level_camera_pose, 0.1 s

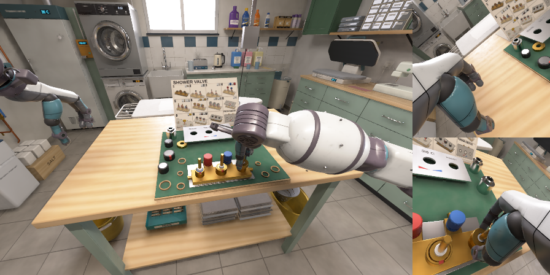R 141 402 451, -3 100 1, 50 1 87, 23, tips 22 29 153, 23 88 154, 9 56 79. L -411 245 419, 0 100 1, 0 1 -100, 75, tips 21 -11 154, 30 -105 155, 6 -106 154. Base. Head -10 33. Camera 481, 0 55 84, 100 0 0
R535601363497600501550501587023t500500500i500500500m500500500 L397561355500600501500501400075t500500500i500500500m500500500 B500500500 E500500

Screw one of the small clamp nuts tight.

R535601362498600501567500574020t499500500i500501500 E500501
